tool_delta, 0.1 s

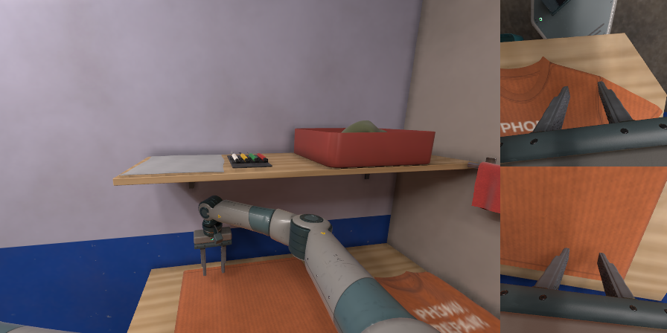R -135 553 720, -2 100 9, -97 0 -23, 56. L -69 527 167, 0 100 0, -97 0 -25, 56. Base. Head -42 12. Camera 1407, 0 21 98, 100 0 0

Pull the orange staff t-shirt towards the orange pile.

R468499515500498503500 L506477526500499504500
